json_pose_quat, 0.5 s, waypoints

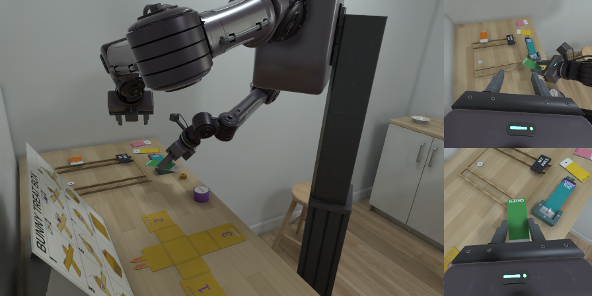R 437 19 902, 66 3 -75, 4 -100 0, 44. L 450 168 1091, 41 -58 -71, -82 -58 0, 59. Base. Camera -100 901 1379, 33 -87 -38, -93 -37 5
{"right": {"position": [0.437, 0.019, 0.902], "rotation": [0.008, -0.934, -0.019, -0.355], "gripper": 0.044}, "left": {"position": [0.450, 0.168, 1.091], "rotation": [0.177, 0.820, -0.425, 0.340], "gripper": 0.059}, "base": [0.000, 0.000, 0.000]}

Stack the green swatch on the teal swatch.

{"right": {"position": [0.521, -0.041, 0.888], "rotation": [-0.099, -0.899, 0.256, -0.342], "gripper": 0.032}, "left": {"position": [0.451, 0.168, 1.091]}}
